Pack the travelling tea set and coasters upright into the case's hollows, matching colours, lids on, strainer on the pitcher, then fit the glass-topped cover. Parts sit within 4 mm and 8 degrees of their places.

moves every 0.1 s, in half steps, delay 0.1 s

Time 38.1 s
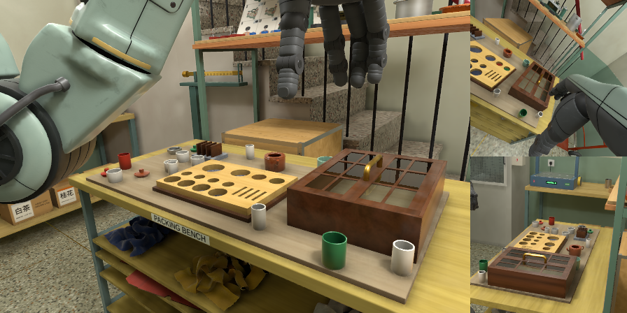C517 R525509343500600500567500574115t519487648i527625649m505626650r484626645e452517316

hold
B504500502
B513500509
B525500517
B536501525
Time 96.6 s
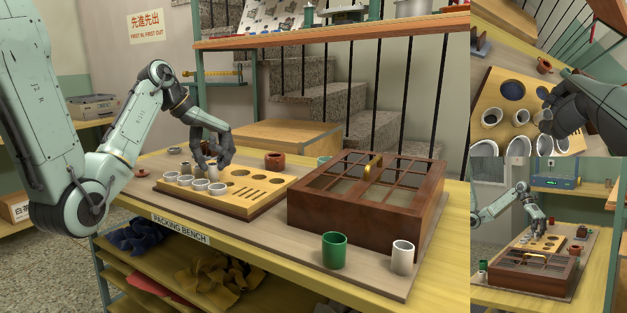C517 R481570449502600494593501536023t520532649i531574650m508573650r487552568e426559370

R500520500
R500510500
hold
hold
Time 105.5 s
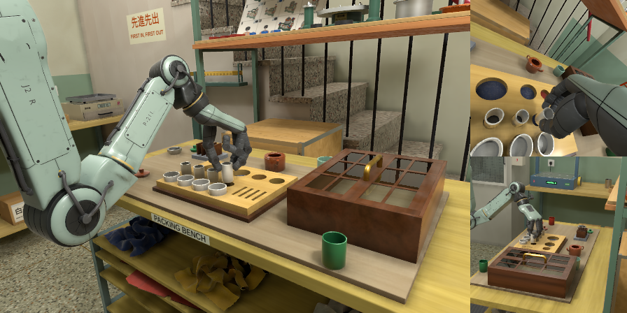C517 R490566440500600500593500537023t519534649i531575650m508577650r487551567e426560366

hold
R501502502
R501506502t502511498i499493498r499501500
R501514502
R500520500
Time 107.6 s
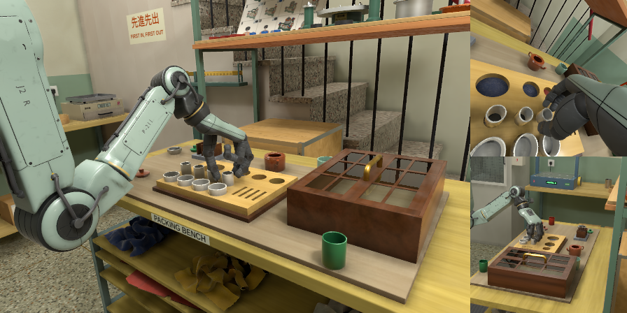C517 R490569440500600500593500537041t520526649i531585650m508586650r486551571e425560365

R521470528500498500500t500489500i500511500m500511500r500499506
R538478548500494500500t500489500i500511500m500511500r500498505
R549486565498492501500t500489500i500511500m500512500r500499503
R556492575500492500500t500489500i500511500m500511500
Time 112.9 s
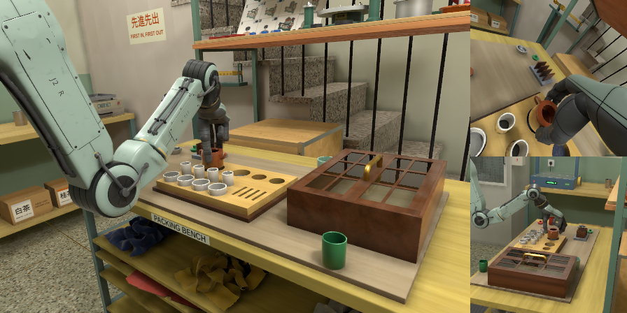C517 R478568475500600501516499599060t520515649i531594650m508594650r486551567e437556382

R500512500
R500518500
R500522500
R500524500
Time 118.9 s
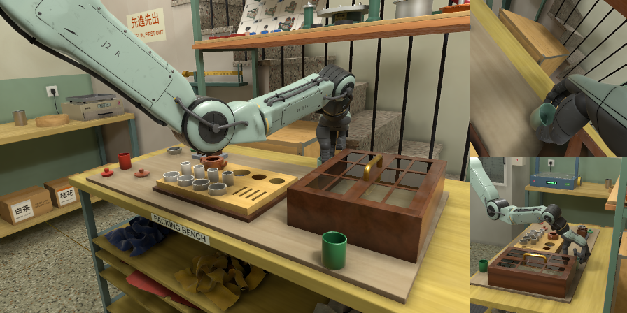C517 R561574467500600500532500595048t520519649i531586650m509586650r487549576e483530394

R477448498500506500500t500511498r500500497
R457444495500510500500m499493498r500500497
R434454493500512500500r500501497
R418470493498514501500
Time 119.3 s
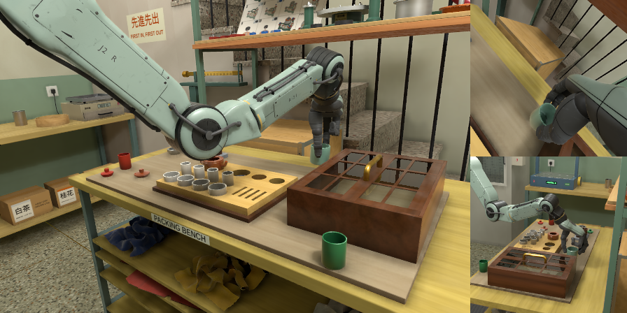C517 R552563466501600501538499592048t520519649i530586650m508586650r487549573e476536393

R406484492498514501500i500495499r500501497
R399494491499514503500
R396500490499516503500r500501497
R394500491498516501500
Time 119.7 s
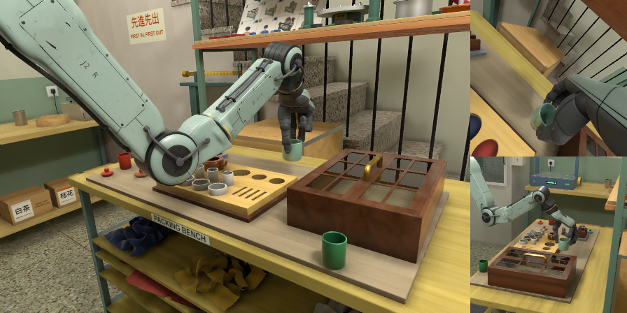C517 R530561464501600500549499587048t520519649i531585650m508586650r486550569e461546389

R394502491498514501500
R394506491499514503500t500511499r500501499
R401512490499514503500
R412516491501512502500
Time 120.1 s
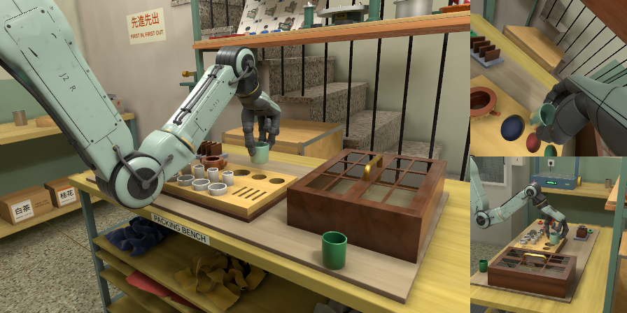C517 R507562462501600500559499581048t520519649i531585650m508586650r486551568e445554383

R439522495501508502500
R468528498498504501500
R488520499498502501500
R497508499
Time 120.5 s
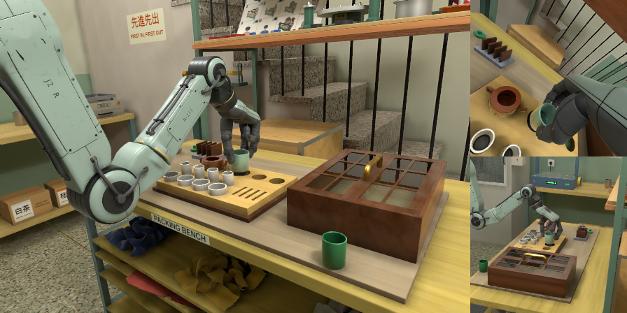C517 R498567461501600500562500578048t520519649i531585650m508586650r486551568e437557378

hold
hold
R500502504496500497500
R502506508493500495500
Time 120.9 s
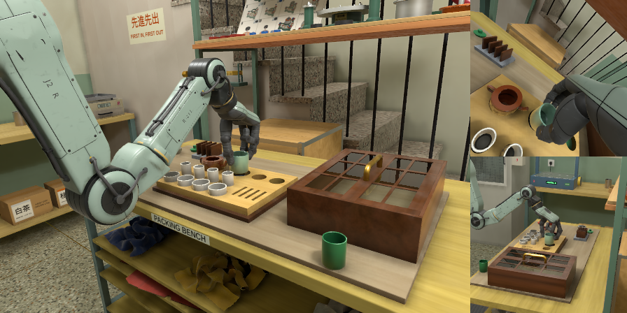C517 R498567461501600499562500578048t520519649i531585650m508586650r486551568e437556379

R501512506
R499518503
R499524498
R499524498
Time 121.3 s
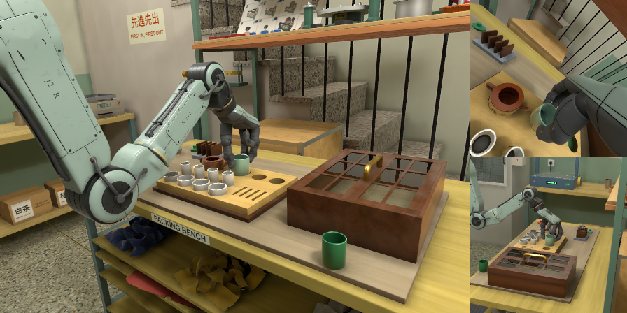C517 R499571462503600497562501578048t520519649i531585650m508586650r486551568e436557378

R500514500
R500506500
hold
hold
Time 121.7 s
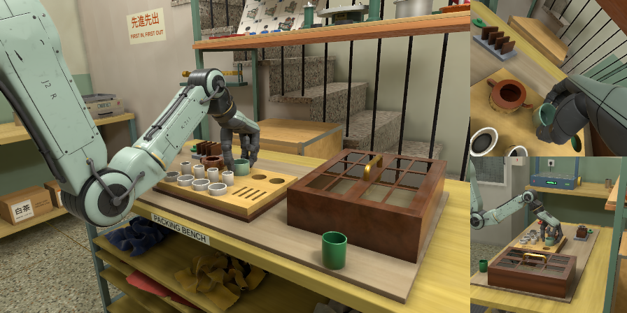C517 R499573462503600497562501578048t520519649i531585650m508586650r486551568e436557377

R500498500t500508499i500497499m500495498
Rt500503500i500499500m500498500
Rt500499500i500501500m500501500
R500498500
Rt500499500i500501500m500501500
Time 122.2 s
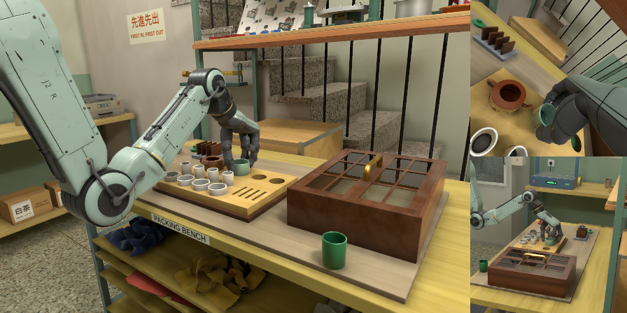C517 R499573462503600497562501578051t520517649i531586650m508587650r486551568e436557377

Ri500501500m500501500
Rt500497500i500503500m500503500
R500496500t500494500i500509500m500508500r500499503
R500480500i500510500m500510500r500498507
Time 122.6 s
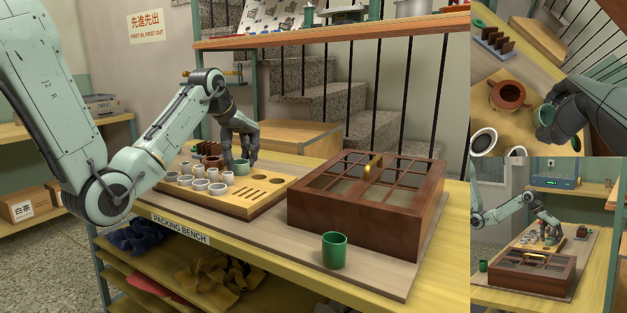C517 R499573462503600497562501578057t519515649i531590650m508590650r486551568e436557378

R496464502t500497500r500497508
R481460507500496500500t500501500m500504499r500498508
R463464516500490500500t500502500r500499505
R439472526500484500500t500502500r500500504
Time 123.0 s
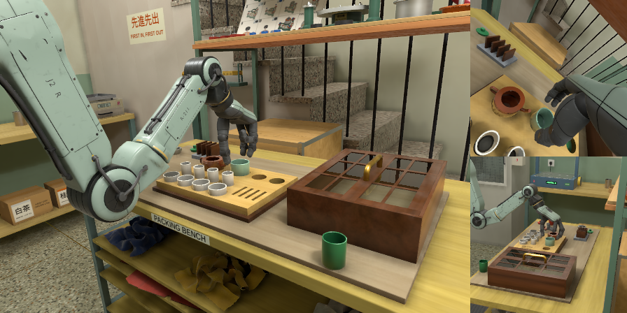C517 R495565464503600497559500580066t519513649i531597650m508598650r487548578e437556381

R418482537501482502500
R408490540499480503500t500501500
R406496541499478503500
R407500543501478502500
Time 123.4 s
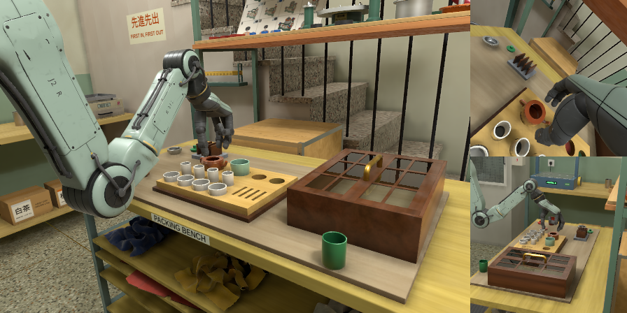C517 R475562472503600498546501589065t519514649i531597650m508598650r486548580e433556383

R406500541501480502500
R405500542501480502500
R405500544502478504500
R407500543502478504500
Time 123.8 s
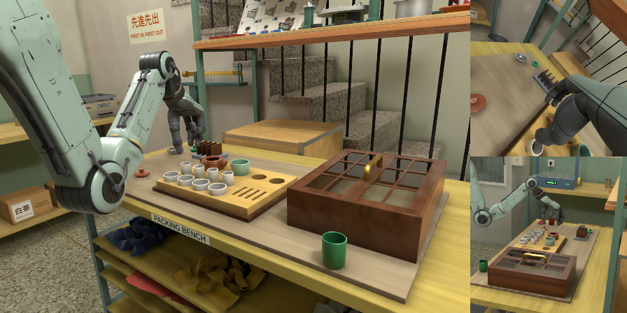C517 R454562482503600498531501595065t520514649i531597650m508598650r486548580e428556386

R406500541501480502500
R406500541501480502500
R406500541502478504500
R405500544502478504500
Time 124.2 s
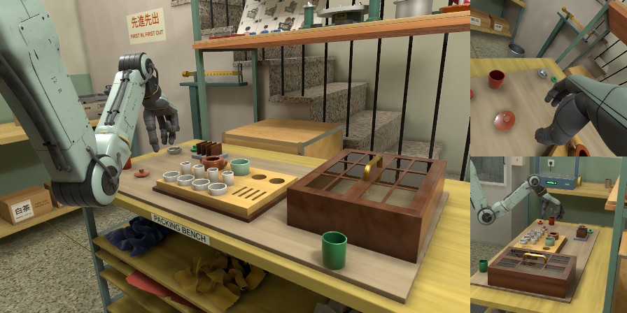C517 R432562491502600499515501599065t520514649i531597650m508598650r486548580e424554391

R407500543501480502500
R406502541501480502500
R407506543502480504500
R413512540502480504500
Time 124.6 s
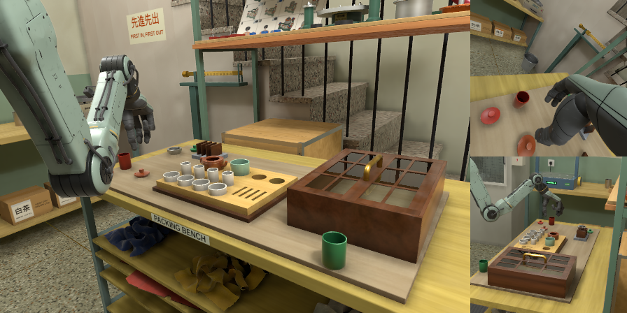C517 R411563500501600499500501600065t520514649i531597650m508598650r486548580e419552398

R423520535502482504500
R447526525501486502500
R471526513501492502500
R489516505
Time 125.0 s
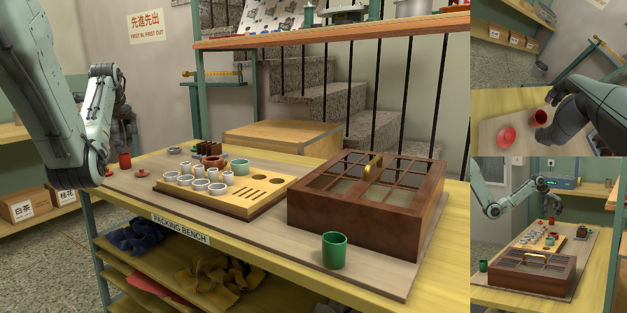C517 R399568506500600499489501599065t520514649i531597650m508598650r486548580e415550401

R498506501
hold
hold
R506508499
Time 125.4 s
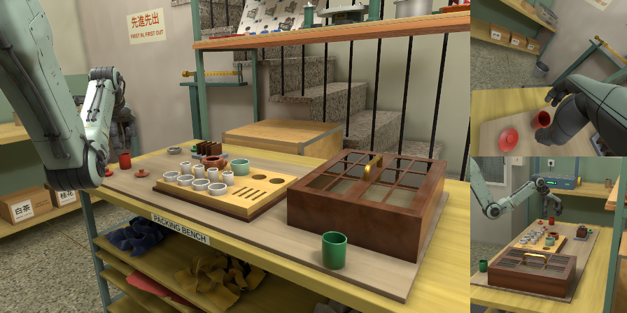C517 R398569506500600500489500599065t520514649i531597650m508598650r486548580e415550401

R510518497
R507524496
R504524498
R500522500
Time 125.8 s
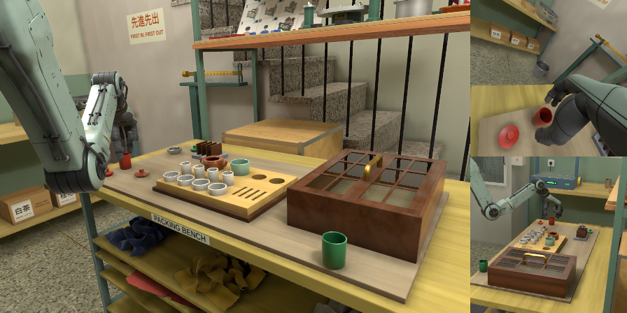C517 R400573506500600500489500599065t520514649i531597650m508598650r486548580e416551399

R500520500
R500512500
hold
hold
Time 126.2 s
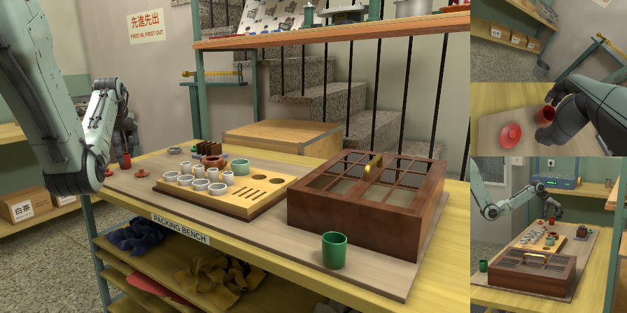C517 R399576506500600500489500599065t520514649i531597650m508598650r486548580e416552398

Rt500502500i500498500m500499500
Rt500505500i500495500m500495500
hold
Rt500505500i500495500m500495500
Rt500504500i500495500m500495500
Rt500504500i500495500m500495500
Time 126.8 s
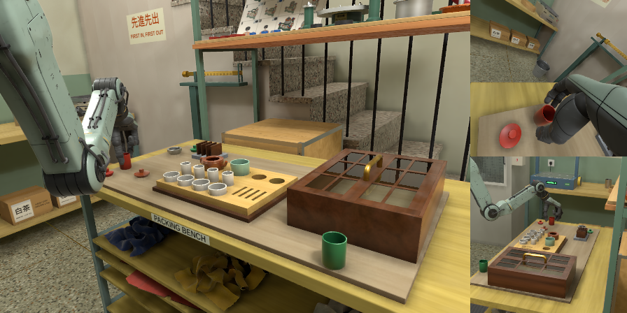C517 R399576506500600500489500599054t520519649i531592650m508593650r486548580e416552397

Rt500504500i500495500m500496500
Rt500504500i500495500m500496500
Rt500504500i500495500m500496500
Rt500504500i500495500m500496500
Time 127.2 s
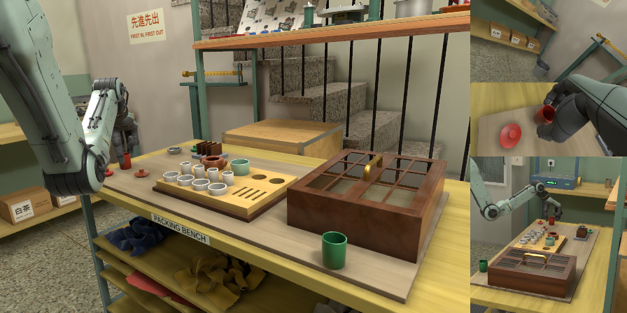C517 R399576506500600500489500599043t520524649i531585650m508587650r486548580e416552397

Rt500504500i500495500m501496500
Rt500505500i500495500m501496500
Rt499505500i500495500m500496500
Rt499500500i499500500m500496500
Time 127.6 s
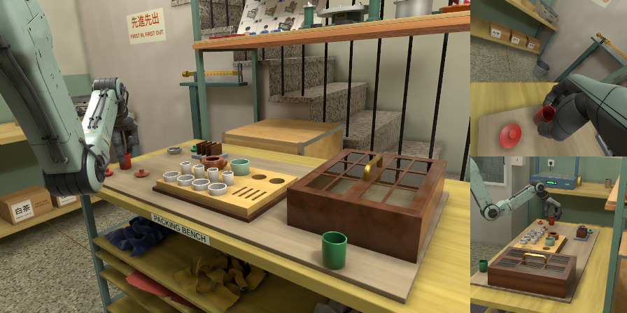C517 R399576506500600500489500599035t520528649i531580650m509582650r486548580e416552397

Rm500495500
Rt501505499i499498500m500499500
Rt501510498i500495499m500499499r500500498
Rt501511498r500500496
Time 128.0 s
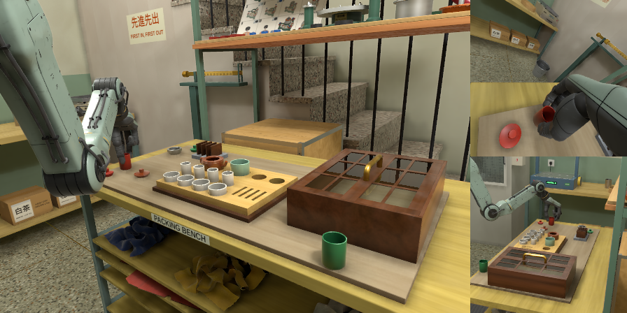C517 R399576506500600500489500599034t519527649i530580650m508580650r486548580e416552398

R500498500m500498499
R500482500r500500496
R500460500500502500500i499495499m500497499r500500497
R502436499500508500500r500500497
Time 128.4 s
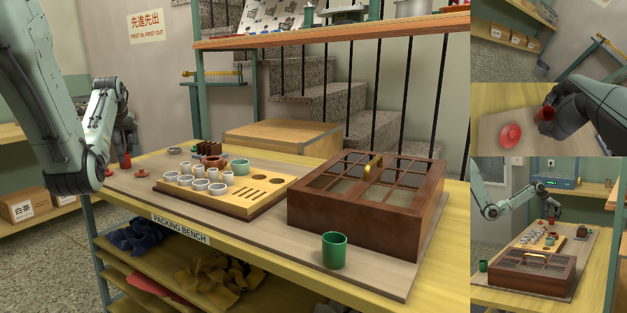C517 R400573506500600500489500599033t519529649i531580650m508581650r487548575e416551399

R505420497500512500500r500501497
R520428490500514500500t501510499i499494499m499496499r500501497
R539448480500514500500t501511498r500501497
R563468470500514500500i499493498r500501497
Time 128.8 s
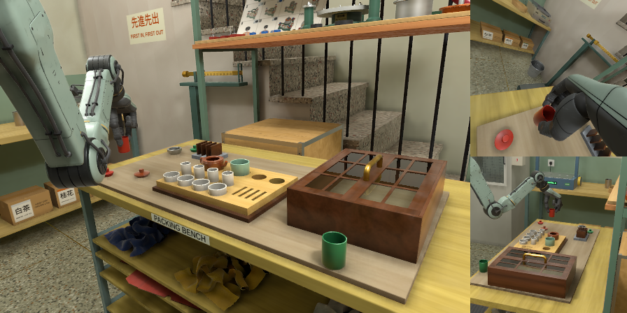C517 R403558504499600500499500600032t519529649i531580650m508581650r486549571e416549403

R583486460499516498500r500501497
R592496456499518498500r500501498
R594500452498518501500
R595500454498518501500
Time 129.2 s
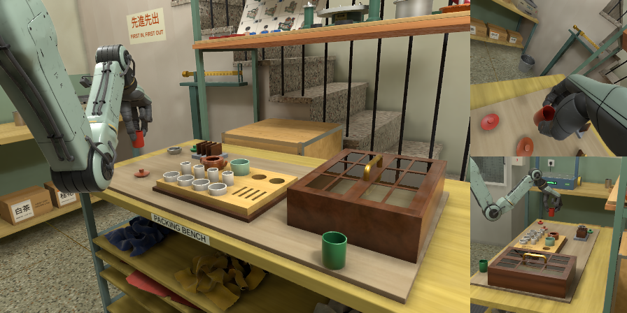C517 R421555495500600501511499599032t519530649i531580650m508581650r486551568e422552396

R595502454499518498500
R595502454499518498500r500501499
R594500455499518498500
R594500452499518498500
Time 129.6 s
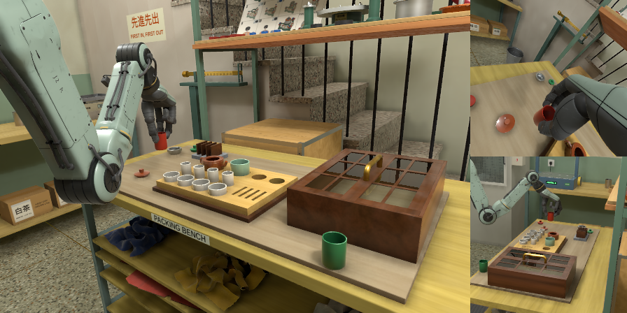C517 R442555485499600501525499597032t519530649i531580650m508581650r486551567e428555389

R594500452499520498500
R595500454497520499500
R595500454499518498500
R594500455499518498500
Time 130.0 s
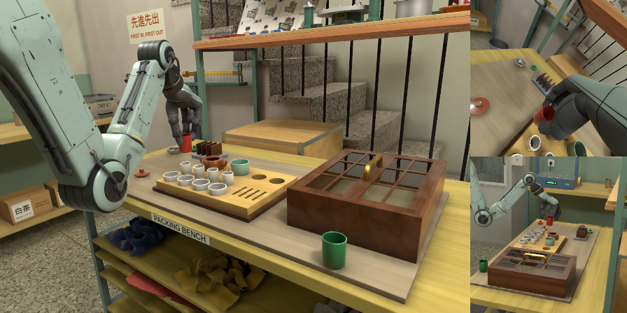C517 R464555474499600501539500592032t519530649i531580650m508581650r486552567e433556385

R594500455499518498500
R594500455499518498500
R594500455499518498500
R595500454499518498500
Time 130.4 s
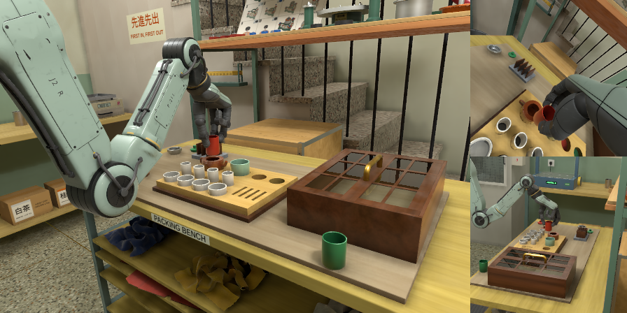C517 R484555464500600501551500586032t519530649i531580650m508581650r486552567e438556382

R594500455499520498500
R588506457499518498500
R579514462499516498500
R553528473499514498500
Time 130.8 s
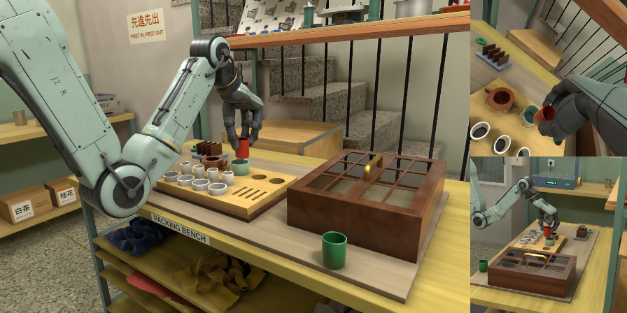C517 R505556454500600501563500578032t519530649i531580650m508581650r486552567e444555380

R529542485499510498500
R511546495499508498500
R502540499
R498522501
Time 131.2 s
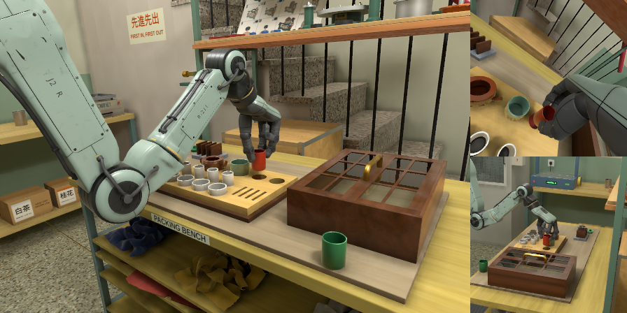C517 R511565451500600500568500573032t519530649i531580650m508581650r486552567e441556377

hold
hold
R500500500
hold
R501502502500502500500
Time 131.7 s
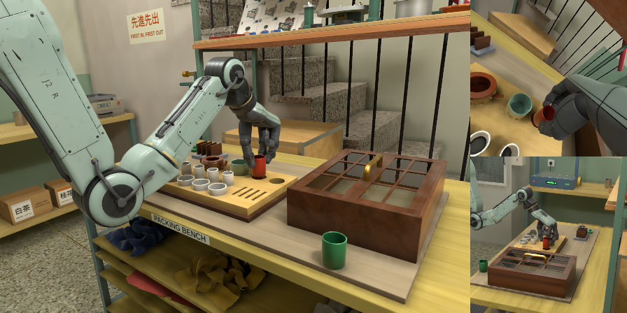C517 R511567451500600500568500573032t519530649i531580650m508581650r486552567e441556376

R501506502
R501512502
R500518500
R498524501
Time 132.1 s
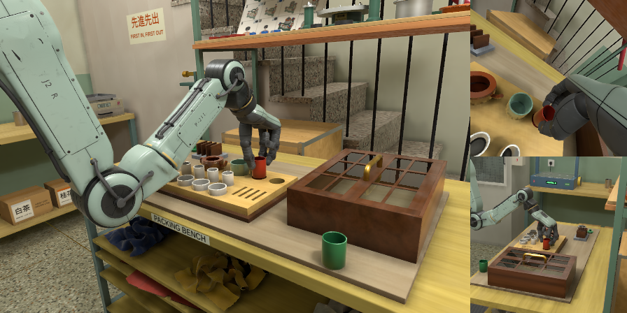C517 R511569451500600500569500572032t519530649i531580650m508581650r486552567e440557375

R500524500
R500516500
hold
hold
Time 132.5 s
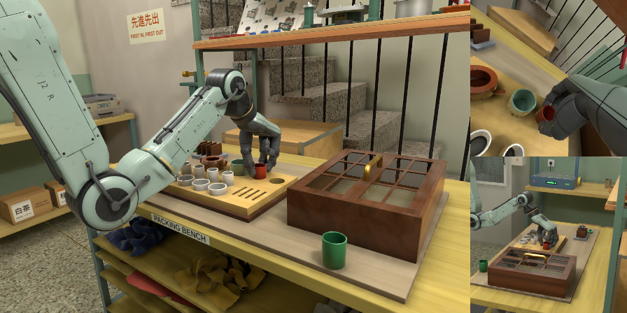C517 R511573451500600500569500572032t519529649i531580650m508581650r486552567e438557374

R500500500t501508499i499495499m501497499
R500498500t500503500i500498500m500499500
Rt500499500i500501500m500501500
hold
Rt500499500i500501500m500501500
Ri500501500m500501500
R500498500t500497500i500503500m500503500
R500494500t500494500i500508500m500507500r500499504
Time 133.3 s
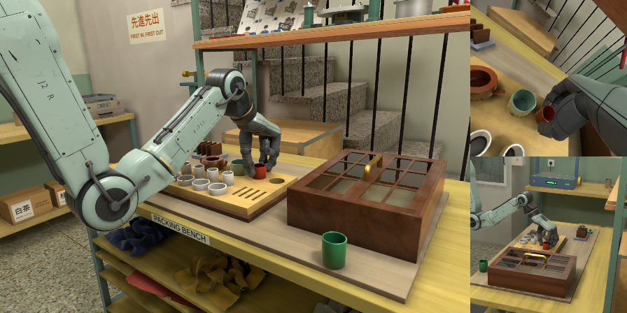C517 R511573451500600500569500572037t519527649i531582650m508583650r486552567e438557374

R500480500t500492500i500510500m500510500r500499506
R500464500t500493500i500510500m500509500r500499507
R501450497500504500500r500499507
R502444490500510500500r500499506
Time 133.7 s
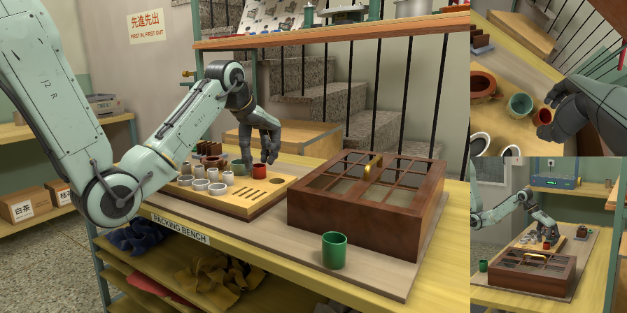C517 R511566451501600500570499572056t519519649i531593650m508593650r487550575e441556377

R509456469500514500500r500498505
R517472444500516500500
R523486421499518503500
R526496406498520501500
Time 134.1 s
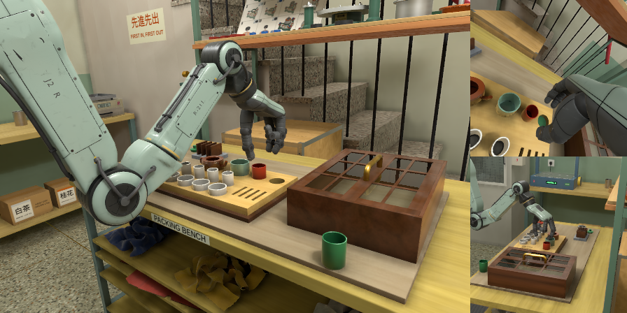C517 R514558439500600501578499562057t519518649i531594650m508594650r487548579e442556375

R528500401500522500500
R528500401500522500500
R527502399498522501500
R530502400497524499500
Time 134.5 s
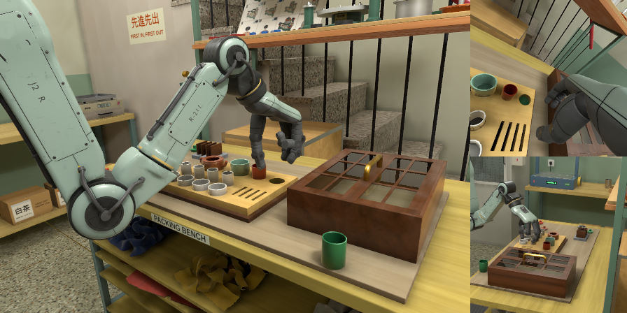C517 R521558417500600501588499548057t519518649i531594650m508594650r487548579e439558367

R530502400497524499500
R528500401497522499500
R528500401498522501500
R530500400498524501500
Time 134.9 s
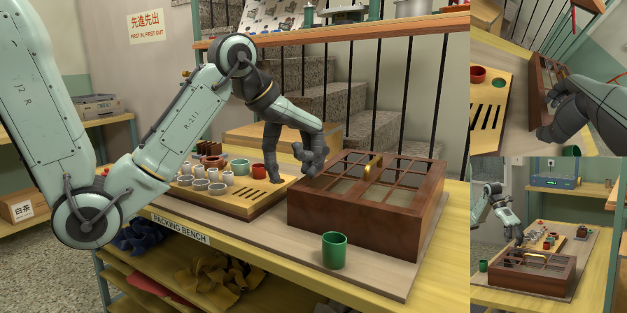C517 R527558395500600501595500532057t519518649i531594650m508594650r487548579e438558362

R530500400497524499500
R530502400497522499500
R527506403497522499500
R525510413497520499500
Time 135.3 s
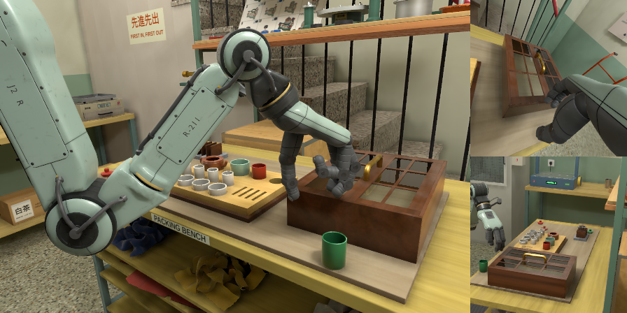C517 R533559372500600501599500515057t519518649i531594650m508594650r487548579e439558359

R519524436497518499500
R513536460498514501500
R506540481498510501500
R502536495499506498500
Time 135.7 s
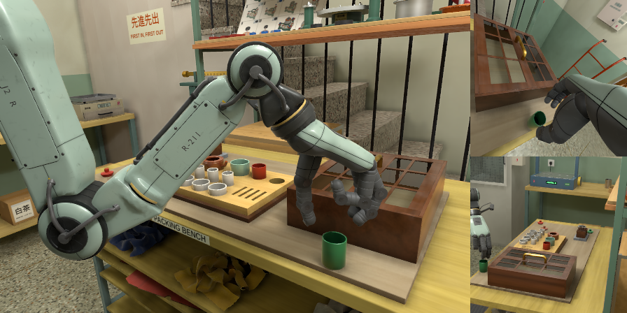C517 R536566362499600501600501504057t519518649i531594650m508594650r487548579e437559357

R498524501499504498500
hold
hold
hold
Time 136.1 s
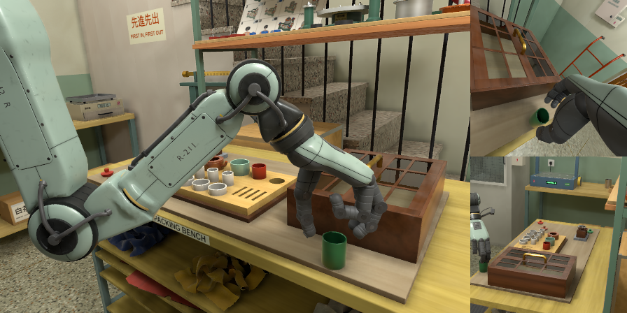C517 R536569362500600500600500502057t519518649i531594650m508594650r487548579e434559357

R504508503t500503500i500498500m500498500
R505518504t500506500i500494500m500495500
R504524503
R502524499t500506500i500494500m500495500
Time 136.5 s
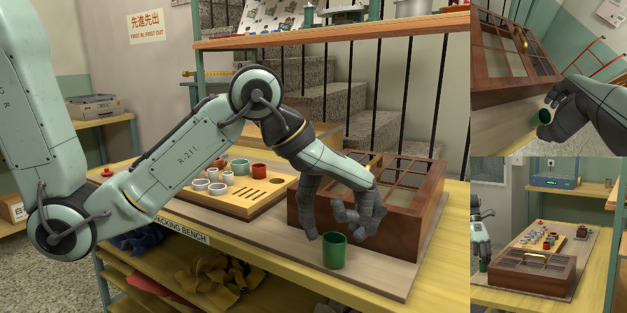C517 R537572363500600500600500502049t519522649i531590650m508590650r487548579e433559357

R500522500t500505500i500494500m500495500
R498520501t500505500i500494500m500495500
R498512501t500505500i500494500m500495500
Rt500506500i500494500m500495500
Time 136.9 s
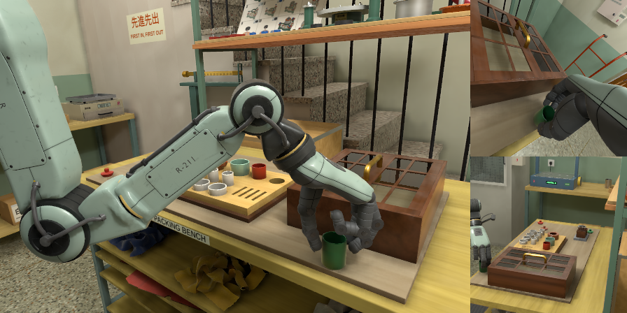C517 R537576363500600500600500502035t519529649i531582650m508583650r487548579e431560357

Rt500506500i500494500m500495500
Rt500501499i500499499m500495500
Rt501505498i499497499m500499499
Rt501510498i499496499m500498499r500501498
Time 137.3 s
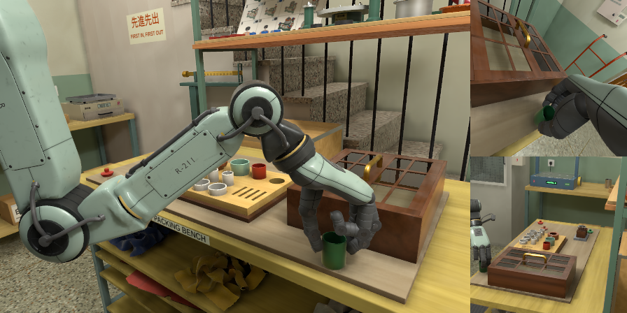C517 R537576363500600500600500502033t519528649i531580650m508581650r487548579e431560357

Rt501514497i499494499m500497498r500500496
R500496500
R500482500500498500500i499493498m500495498r500500497
R501462502500496500500t501511498r500500497
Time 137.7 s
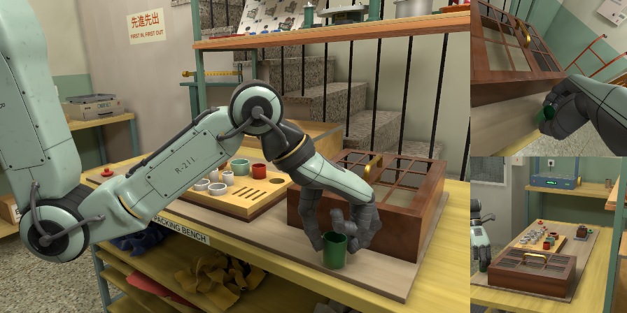C517 R537575363500600500600500503032t519531649i531581650m508582650r487548575e432559357

R500438509500490500500r500500497
R498422519500484500500r500501497
R494420537500480500500r500501497
R488428556501478502500
